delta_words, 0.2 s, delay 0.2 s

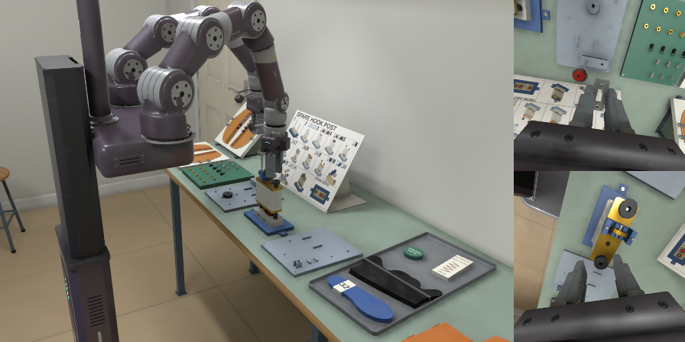R 57 542 1396, -1 100 -1, 47 1 88, 42. L 6 503 1726, 0 100 1, -48 -1 88, 20. Base. Camera 742, 0 36 93, 100 -1 0

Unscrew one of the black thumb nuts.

R right 7 down 31 near 2 tipaway 1 L left 5 down 26 near 53 close 20
